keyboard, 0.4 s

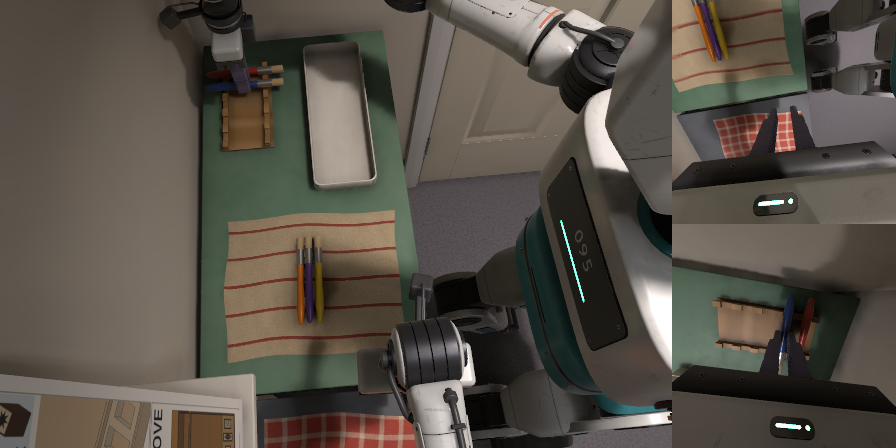R -207 856 658, 0 100 0, -10 0 100, 12. L 69 782 85, 0 100 0, 100 0 6, 24. Base. Camera 1674, -3 92 38, 100 3 0

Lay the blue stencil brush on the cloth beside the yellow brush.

R> d19 r31 s42 i3 q12 j4 x3
